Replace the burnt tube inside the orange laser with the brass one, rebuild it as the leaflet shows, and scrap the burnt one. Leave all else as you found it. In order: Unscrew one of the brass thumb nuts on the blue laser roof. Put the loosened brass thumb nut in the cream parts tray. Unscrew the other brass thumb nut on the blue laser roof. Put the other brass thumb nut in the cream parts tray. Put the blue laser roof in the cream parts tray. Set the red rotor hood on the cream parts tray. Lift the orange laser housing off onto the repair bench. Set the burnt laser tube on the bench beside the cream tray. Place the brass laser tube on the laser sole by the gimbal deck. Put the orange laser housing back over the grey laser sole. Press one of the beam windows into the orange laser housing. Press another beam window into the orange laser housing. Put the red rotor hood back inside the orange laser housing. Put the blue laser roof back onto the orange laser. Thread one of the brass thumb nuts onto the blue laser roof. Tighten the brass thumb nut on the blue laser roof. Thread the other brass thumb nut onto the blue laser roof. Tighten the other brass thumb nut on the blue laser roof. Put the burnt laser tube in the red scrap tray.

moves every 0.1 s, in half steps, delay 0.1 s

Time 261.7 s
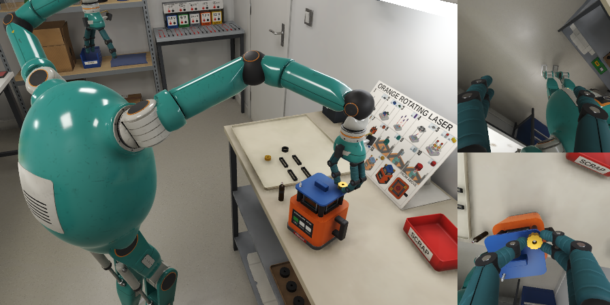C534 R570650427500600500550500414019t500481646i512518646m488517647e512584472 L370599575500600500582500443126t500575645i512426647m488426647e302571568

R502500501500586500500t500509496i500496498m500494497
R502500501500606500500t500511495i500493497m500492497
R502500499500610500500t500510496i500494498
R502500499500612500500
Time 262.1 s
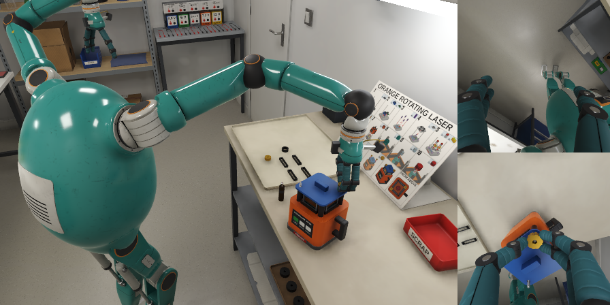C534 R571651428500600500491500400017t500483645i512517646m488516646e512587473 L370599575500600500582500443126t500575645i512426647m488426647e302571568

R503500497499612498500t500510497
R503498497498612499500
R503500497500612500500
R501500496501610498500
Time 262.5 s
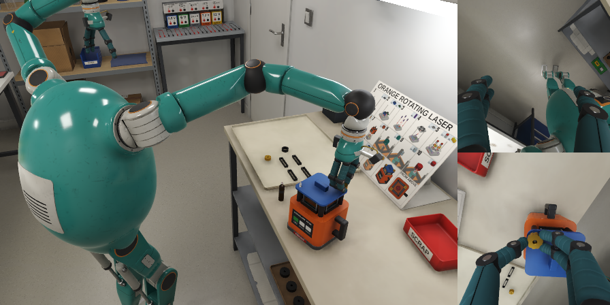C534 R571651428500600500420500440016t500483645i512517646m488516646e513591474 L370599575500600500582500443126t500575645i512426647m488426647e302571568

R501500496501610498500
R501500496500612500500
R499500496500612500500
R499500496500610500500
